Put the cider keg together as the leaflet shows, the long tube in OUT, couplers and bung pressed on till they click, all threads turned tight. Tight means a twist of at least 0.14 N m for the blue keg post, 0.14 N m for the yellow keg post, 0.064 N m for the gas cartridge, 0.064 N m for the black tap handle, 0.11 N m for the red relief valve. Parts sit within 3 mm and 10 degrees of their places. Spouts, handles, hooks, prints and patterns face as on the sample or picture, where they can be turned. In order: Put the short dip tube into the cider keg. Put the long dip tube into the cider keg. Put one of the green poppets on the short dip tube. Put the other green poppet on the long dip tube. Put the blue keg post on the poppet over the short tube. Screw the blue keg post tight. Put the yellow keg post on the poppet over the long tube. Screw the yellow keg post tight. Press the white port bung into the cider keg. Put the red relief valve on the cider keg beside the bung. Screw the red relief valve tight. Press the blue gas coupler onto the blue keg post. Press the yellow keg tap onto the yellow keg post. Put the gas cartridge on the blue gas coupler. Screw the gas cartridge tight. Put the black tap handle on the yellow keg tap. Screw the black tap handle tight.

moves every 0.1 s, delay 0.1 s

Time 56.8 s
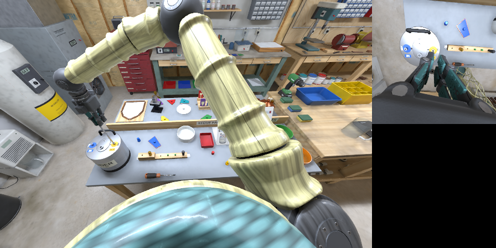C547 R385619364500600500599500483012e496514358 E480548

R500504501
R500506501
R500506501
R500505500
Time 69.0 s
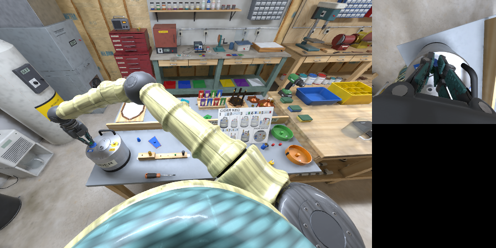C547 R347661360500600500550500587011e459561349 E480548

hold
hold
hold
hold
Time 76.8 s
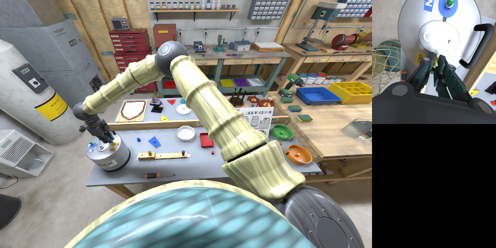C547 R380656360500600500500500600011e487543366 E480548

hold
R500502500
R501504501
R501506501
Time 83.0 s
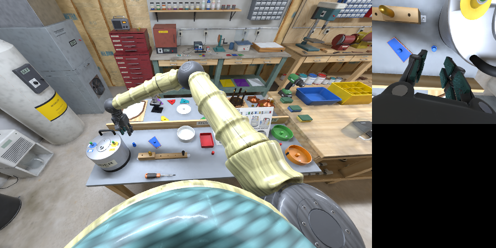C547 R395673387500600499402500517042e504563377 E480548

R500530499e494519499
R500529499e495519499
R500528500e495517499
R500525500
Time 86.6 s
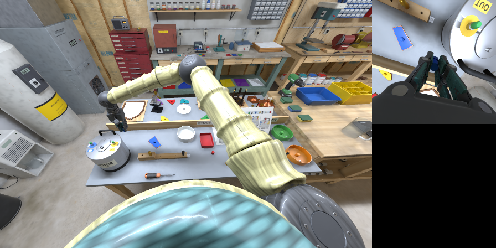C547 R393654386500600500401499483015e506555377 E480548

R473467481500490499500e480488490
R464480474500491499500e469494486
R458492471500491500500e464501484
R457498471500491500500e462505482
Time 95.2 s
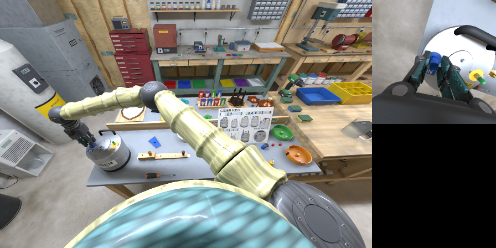C547 R350660358500600500594500533026e467575357 E480548

R500500500500450500500
R500499500501451500500
R500500499501451500500
R500500500500451500500
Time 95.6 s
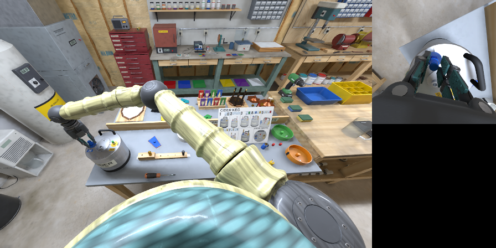C548 R350660358500600500554500584026e467573357 E480548

R500500500500451500500
R500500500500451500500
R500500500501451499500
R500500500501450500500
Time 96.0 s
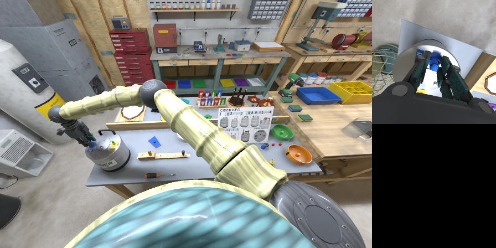C548 R350660358500600500482500598026e467572357 E480548

R500500499500450500500
R501500500500451500500
R501500501501452500500
R500499500501451500500
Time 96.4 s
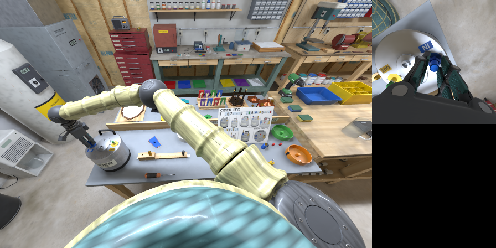C547 R350660358500600500419500559026e467572357 E480548

R500499499500451500500
R500500500500451500500
R500500501500451500500
R500500500500451500500
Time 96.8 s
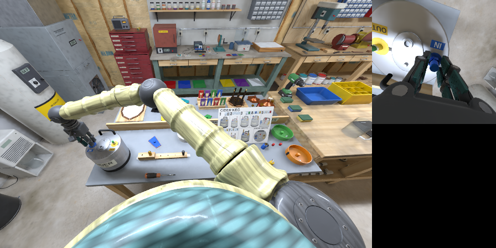C547 R350660358500600500401500488026e467571357 E480548

R500500499501451500500
R500499499501450500500
R500499500500452500484
R500500500500468500500
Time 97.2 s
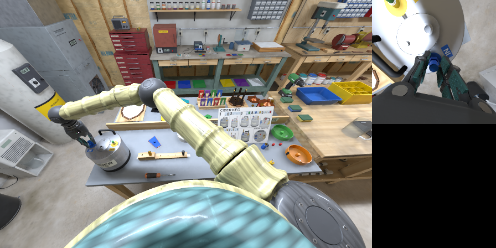C547 R350660358500600500443500417026e467571357 E480548

R500500500500485500500
R500500499500494499500
hold
R501500500500500500494
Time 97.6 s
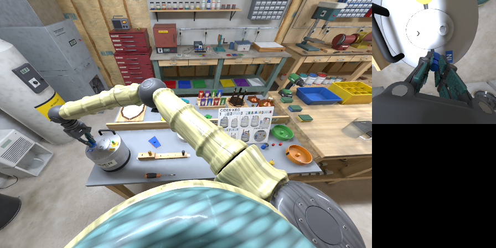C547 R350660358500600500464500407015e466571356 E480548

hold
hold
hold
R501500499500522500500
R501500499500544500500e499495499
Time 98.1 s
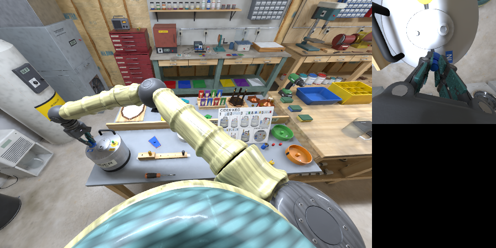C547 R350660359500600500464500407015e467571357 E480548

R501500499500552500500
R501500500500552500500e499493498
R501500500500552500500
R501500499500553500500e499493498
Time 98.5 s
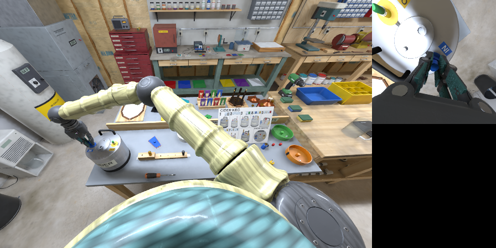C547 R350660359500600500412500453015e466568356 E480548

R501500499500552501500
R501500499500552501500e499493499
R501500499500552500500
R501500499500553501500e498492498
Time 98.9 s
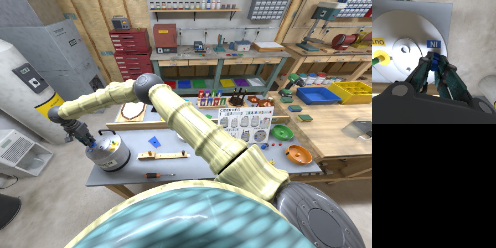C547 R350660358500600500408500539015e464564354 E480548

R501500499500553501500
R501500500500552501500e498490497
R501500499500552500500
R501500499500552500500e497492496
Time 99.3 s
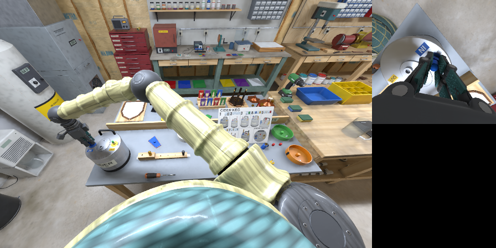C547 R350660358500600500454500589015e463561353 E480548

R501500499500552501500
R501500499500552501500
R501500499500552500500e496490494
R500500499500552500500
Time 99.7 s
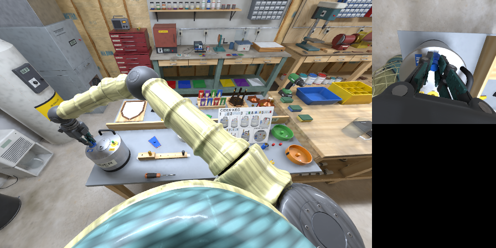C548 R350660358500600500530500595015e461556350 E480548

R501500499499552500500
R501500499500552501500e496489494
R501500499500551500500
R501500499500549501500
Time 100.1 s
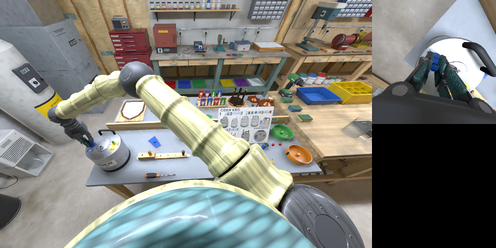C547 R350660359500600500589500545015e459552348 E480548

R500500499500547501500e498495497
R500500499500545500500e502501501
R501500499499545501500e499497499
R501500499500545501500e501499501
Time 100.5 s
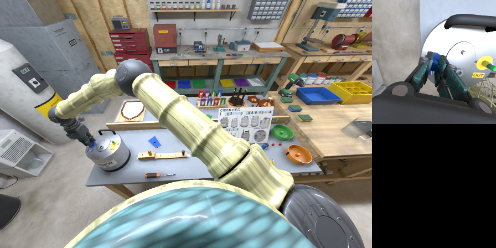C548 R350660358500600500594500466015e457549345 E480548

R500500499500545500500
R500500499500544500511e501502501
R500500499500532500500
R501500499500515501500e503502504
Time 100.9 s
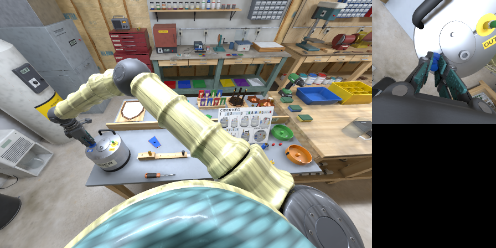C547 R350660359501600500559500419015e457549345 E480548

R500500499500487500500e508514511
R500499500500461500500e516535524
R501500501500449500500e521548528
R501501502500446500500e521556524
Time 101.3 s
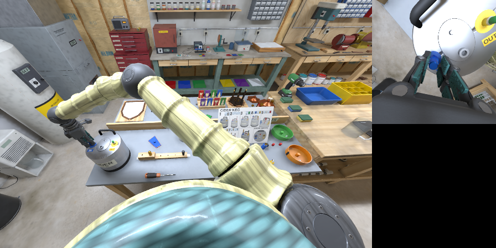C547 R350660358500600500570500429026e461557351 E480548

R500500502500446500500e514548515
R500500501501447500500e507526507
R500501500501449500500
R500500499500450500500
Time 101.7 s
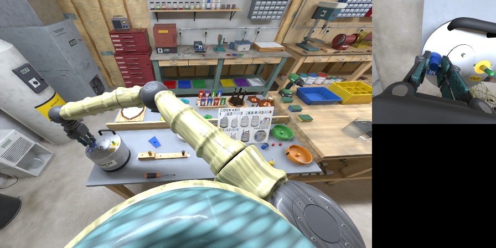C547 R350660358500600500600500502026e468574357 E480548

R500499500500451500500
R500500500501451500500
R500500500501451499500
R500500500500451499500
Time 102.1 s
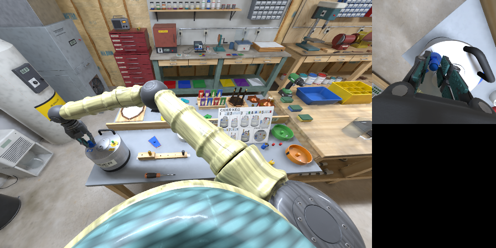C548 R350660358500600500571500571026e467573357 E480548

R500500500500451500500
R501500500500451500500
R501499500500451500500
R500499499500451500500
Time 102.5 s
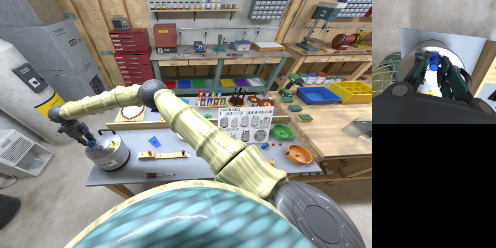C547 R350660358500600500504500600026e467572357 E480548

R500500499501451500500
R500500500501451500500
R500500501500451500500
R500500500500451500500
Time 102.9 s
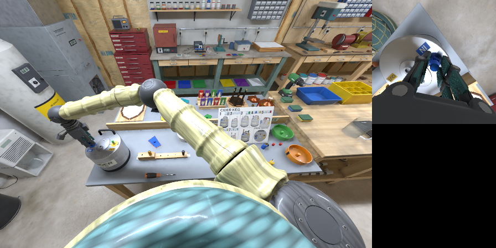C547 R350660358500600500434500575026e467571357 E480548

R500500500501451500500
R500499500501451500500
R500499500500451500500
R500500500500452500500
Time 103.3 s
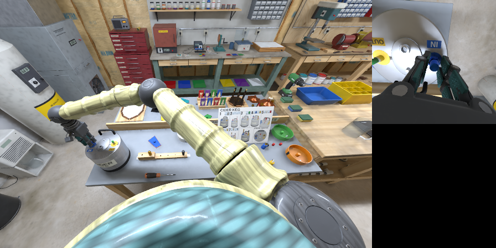C547 R350660358500600500400500510026e467571357 E480548

R500500500500451500500
R500500500500451500500
R500499499501451500500
R500500499501451500484
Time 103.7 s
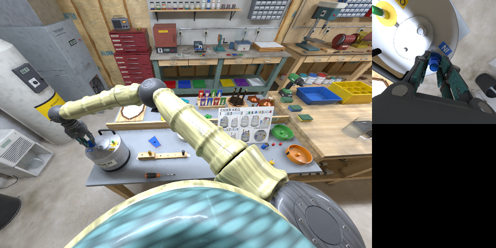C547 R350660359500600500420500440026e467571357 E480548

R500500500500464500500
R500500500500482500500
R501500500500493499500
hold
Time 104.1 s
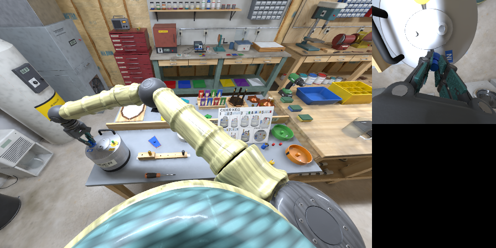C547 R350660358500600500462500408016e467570357 E480548

R501500500500500500493
hold
R501500500500501500500
R501500500500516500500
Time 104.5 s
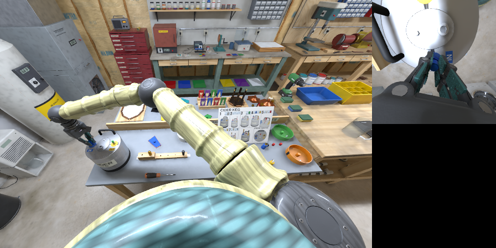C547 R350660358500600500464500407015e467570357 E480548

R501500500500537500500e499495499
R501500500500549500500
R501500500500552500500e498494498
R501500500500552500500
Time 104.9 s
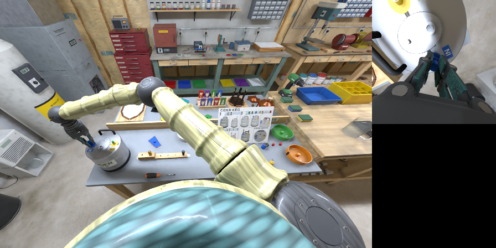C547 R350660358500600500426500433015e466569356 E480548

R501500500500552500500e498494498
R501500500500552501500
R501500500500552501500e499493499
R501500500500553501500
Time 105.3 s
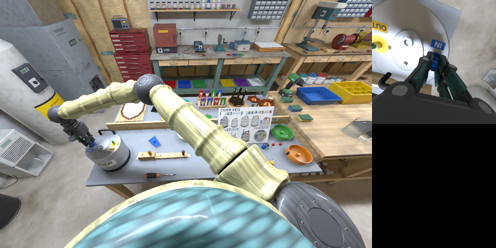C547 R350660359500600500400500504015e465565355 E480548

R501500500500552501500e498492498
R501500500500552501500
R501500500500552501500e498490497
R501500500500553501500
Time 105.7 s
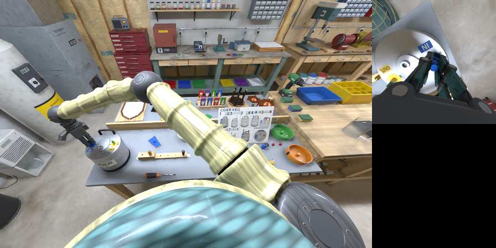C547 R350660359500600500441500580015e463561353 E480548

R501500500500552501500e497491497
R501500499500551501500
R501500499500552501500e497490496
R501500499500552501500
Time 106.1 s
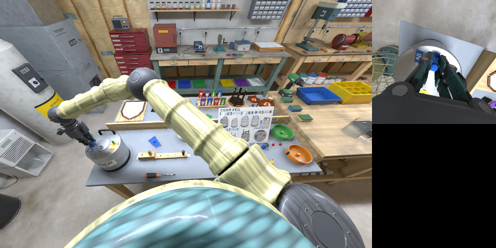C547 R350660359500600500506500600015e462558351 E480548

R501500499500552501500
R501500499500552500500e496490494
R501500499500553500500
R501500499500553501500
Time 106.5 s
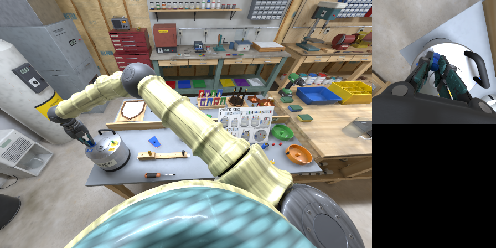C547 R350660359500600500575500566015e460553349 E480548

R501500499500551501500e494488492
R501500499500548500500e497495496
R501500499500546500500e500500500
R501500499500545501500e500500501
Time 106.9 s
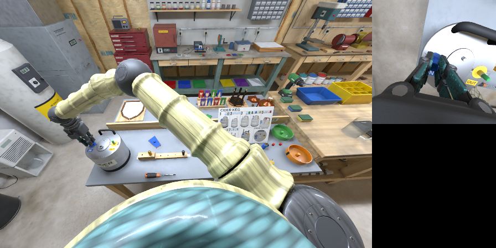C547 R350660359500600500600500495015e458549345 E480548

R501500499500545501500e501501502
R501500499500545501500e500498500
R501500499500546501511e501499501
R500500499500535501500e502501502
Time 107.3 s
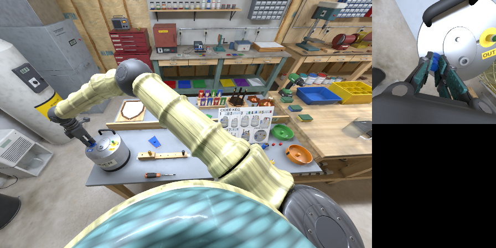C548 R350660359501600500574500433015e458549345 E480548

R500500499500519501500
R501500499500493500500e506507507
R500500499500466500500e515529521
R500501500500450500500e522547528
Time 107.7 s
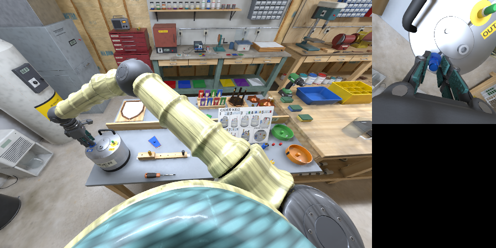C547 R350660358501600500560500420026e461555350 E480548

R501501502500446500500e521555525
R501500502500447500500e516550517
R500500501501448500500e508530508
R499500500501449500500
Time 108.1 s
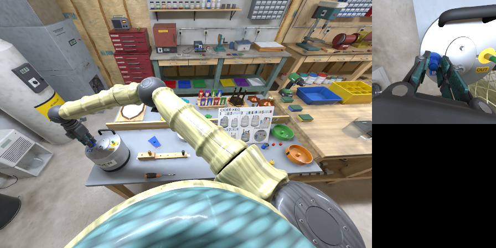C548 R350659358500600499599500488026e467574357 E480548

R499500499501450500500
R500500500500450500500
R501500500500451500500
R500500500500451500500
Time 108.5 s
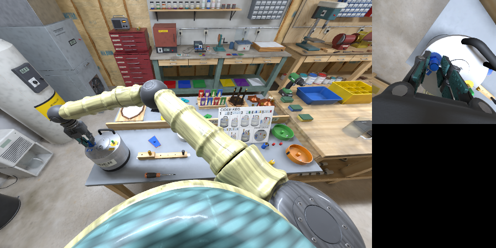C547 R350659359500600500580500560026e468572357 E480548

R500500500501451499500
R500499499501451499500
R500499499500451500500
R500500500500451500500
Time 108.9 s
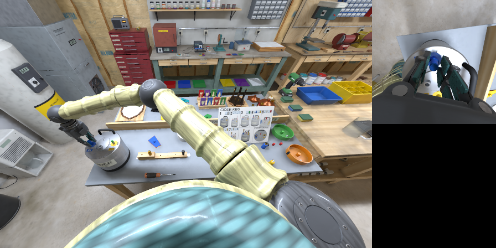C547 R350659358500600500526500596026e467572357 E480548

R501500501500451500500
R500500500500451500500
R500500500501451500500
R500499500501451500500
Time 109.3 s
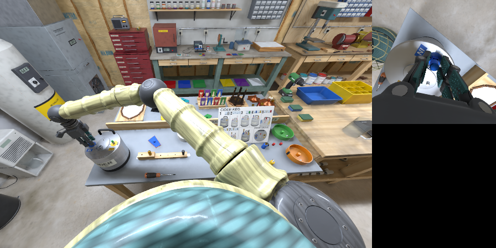C547 R350659358500600500453500588026e467571357 E480548

R500499500500451500500
R500500500500451500500
R500500500500451500500
R500500500500451500500
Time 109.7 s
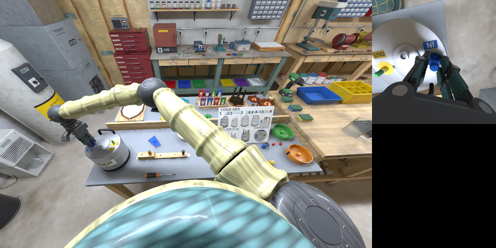C547 R350659358500600500405500532026e467571357 E480548

R500500500501451500500
R500500500501451500500
R500499499500451500500
R500499499500451500500
